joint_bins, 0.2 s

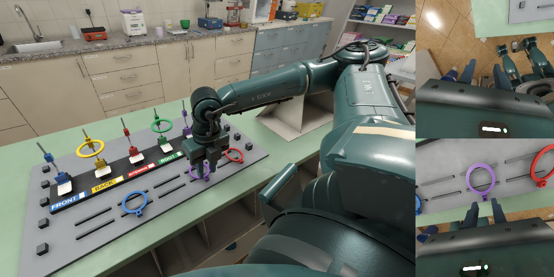R joints 113 71 -122 130 -91 78 67, 340 -285 64, 0 0 -100, -18 -98 0, 29. L joints 119 66 -93 118 112 -105 25, 360 280 249, 0 0 -100, -50 -87 0, 40. Torso joints 367. Base. Head -43 40. Camera 91 -58 465, 56 -52 -64, -68 -73 0

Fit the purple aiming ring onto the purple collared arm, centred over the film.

127 128 128 128 127 127 128 68 128 128 128 128 128 128 128 93 128 128 128 128 128 128
